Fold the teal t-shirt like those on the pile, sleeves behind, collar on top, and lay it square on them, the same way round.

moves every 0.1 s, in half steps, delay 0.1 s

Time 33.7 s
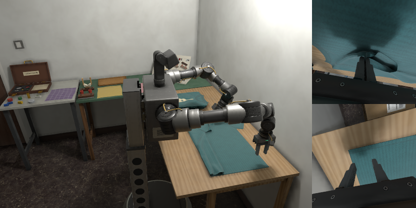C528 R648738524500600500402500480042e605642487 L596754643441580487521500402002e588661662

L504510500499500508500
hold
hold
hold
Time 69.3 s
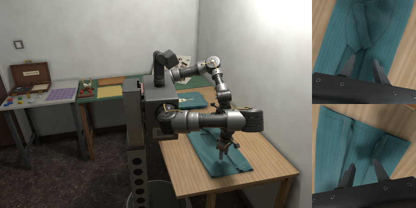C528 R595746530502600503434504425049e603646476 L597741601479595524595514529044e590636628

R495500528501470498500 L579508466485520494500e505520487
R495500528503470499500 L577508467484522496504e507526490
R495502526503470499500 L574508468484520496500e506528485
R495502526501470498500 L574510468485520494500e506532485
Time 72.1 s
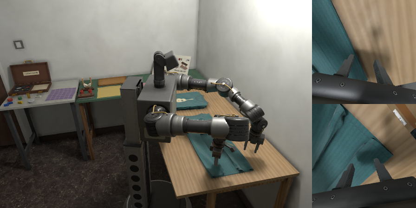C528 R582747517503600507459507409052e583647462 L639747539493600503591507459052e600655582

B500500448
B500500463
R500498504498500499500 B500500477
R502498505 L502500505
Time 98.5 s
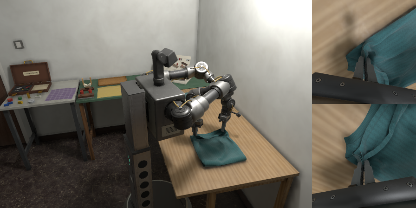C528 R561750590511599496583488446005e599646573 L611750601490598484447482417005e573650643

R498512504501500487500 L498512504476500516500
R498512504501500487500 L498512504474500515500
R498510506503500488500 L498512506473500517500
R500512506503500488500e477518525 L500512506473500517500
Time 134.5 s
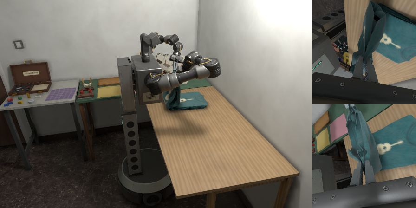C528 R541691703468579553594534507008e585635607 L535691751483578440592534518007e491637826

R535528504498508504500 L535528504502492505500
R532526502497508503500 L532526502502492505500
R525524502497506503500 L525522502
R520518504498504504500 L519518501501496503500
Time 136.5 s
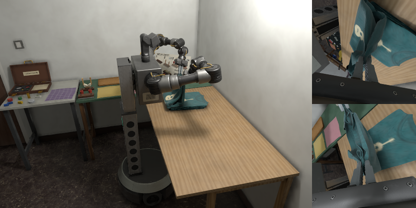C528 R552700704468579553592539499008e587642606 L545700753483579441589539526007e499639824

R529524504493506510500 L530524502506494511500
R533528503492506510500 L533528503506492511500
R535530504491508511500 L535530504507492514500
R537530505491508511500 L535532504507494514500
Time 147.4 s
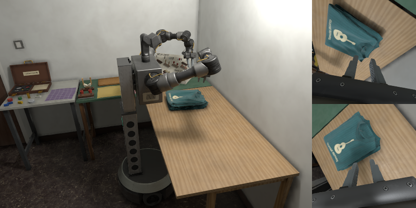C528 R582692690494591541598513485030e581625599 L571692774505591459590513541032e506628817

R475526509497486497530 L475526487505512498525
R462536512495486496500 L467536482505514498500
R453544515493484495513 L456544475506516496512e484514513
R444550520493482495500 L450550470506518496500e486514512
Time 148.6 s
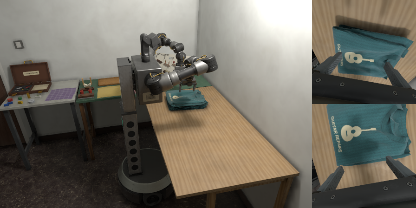C528 R553719702492596526597502523110e583633631 L545720757499596473600503505110e506637820

R456546523495482496500 L461544468508516497500e531510487
R460546518495484496500 L466544473505516498500e530512486
R469546513495486496500 L470546479505514498500e528516490
R473548508495488496500 L476548485505512498500
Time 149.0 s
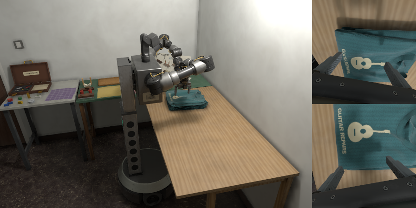C528 R545729706492597521594501534110e581638643 L538729751498597477600501494110e513640817

R478550506497490497500 L481550490503510497500
R484548502498494499500 L485548494
R489546500 L489546495500502500500
R494542500 L494540498
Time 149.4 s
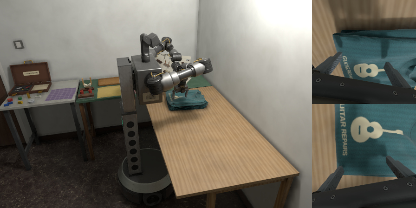C528 R541739706492598519592500538110e580646648 L535739749498598479599500489110e517647816

R497536497 L497536501
R500530496 L498532504
R500526494 L500528506
R500522494 L500522506
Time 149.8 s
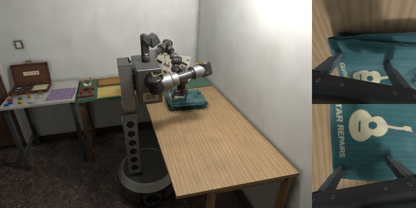C528 R541745706492598519592500538110e580650649 L535745750498598479599500489110e518651817

R500518494 L500516506
R500514494 L498512506
R502510494 L498510504
hold
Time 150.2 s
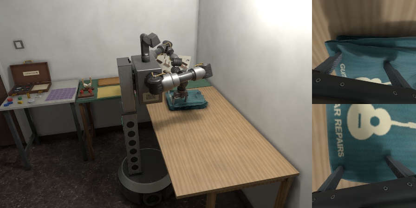C528 R541748705492598519592500538110e581654648 L535748751498598479599500489110e517655817

hold
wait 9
R501498498 L499498502
R501492498 L499492502
R501480498 L499482502
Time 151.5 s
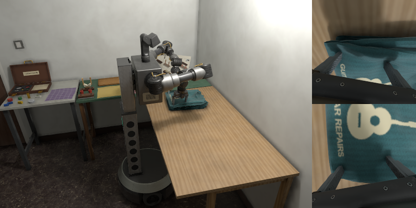C528 R541748704492598519592500538110e581653648 L535748751498598479599500489110e516654818

R500470500 L500470500e499470497
R499458502502502501500 L500458500500498500500
R500450500504504502500 L501450498497496501500
R503442497504506500500e500450478 L504442502496494500500
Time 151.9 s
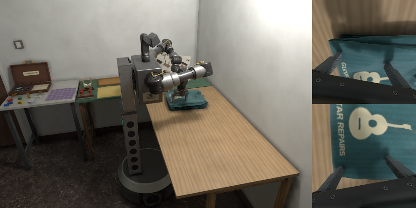C528 R541743705492598520593500538110e581649647 L535743751498598479599500490110e516650818

R509434495506508500500e500446470 L508434508494492500500
R515428491506510502500e500442459 L512428514494492500500
R519422486506510502500 L516422518493490501500
R527420481506510502500 L523420523493490501500
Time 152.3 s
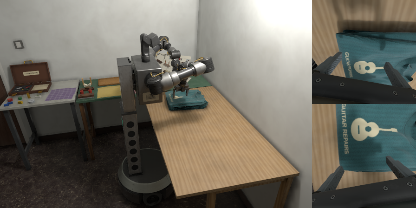C528 R543730704492597524595499532110e581639641 L536730753499597475600499495110e508642820

R534418475507512503500 L528418527493490501500
R543416470508512501500 L534416534494490500500e455466509
R547412466508512501500 L540412539494490500500e461464505
R550412465507510503500 L542412539491490501500e469468502
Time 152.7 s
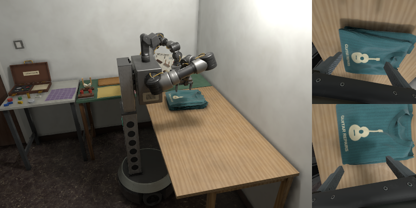C528 R551711698494595530597499524110e581625622 L542711760502595470600499503110e496634823

R549418466506510502500 L540418539493490501500
R544430473506510502500 L535432534494490500500
R535440478506508502500 L530442528496492500500
R524454484504506502500 L518454519496492500500
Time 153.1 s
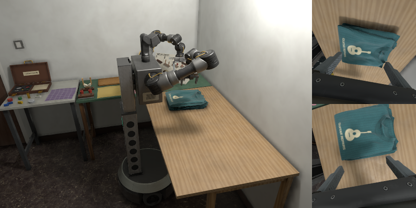C528 R560695692494593535599500517110e579619607 L550695767504593465600500510110e493629823

R514468488504506500500 L511466511496494500500
R506482496 L506482507
R501494498500502500500
R502500501 L500500500
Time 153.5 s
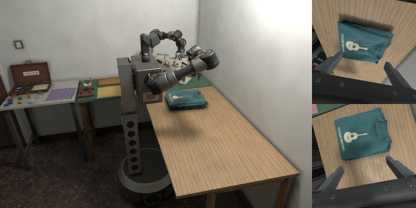C528 R563689690495593538599500514110e578617603 L552689769505593462599500513110e492628822

hold
R500500500
hold
hold
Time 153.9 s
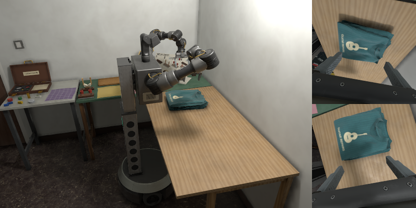C528 R563689690495593537599500513110e578617603 L552689769505593463599500513110e492628822

hold
hold
hold
hold
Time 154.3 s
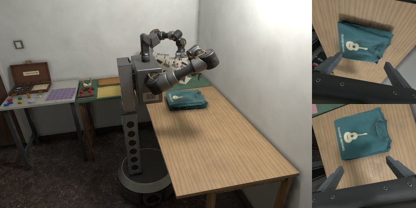C528 R563689690495593537599500513110e578617603 L552689769505593463599500513110e492628822

hold
hold
hold
hold
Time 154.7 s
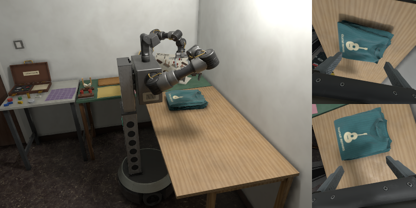C528 R563689690495593537599500513110e578617603 L552689769505593463599500513110e492628822

done
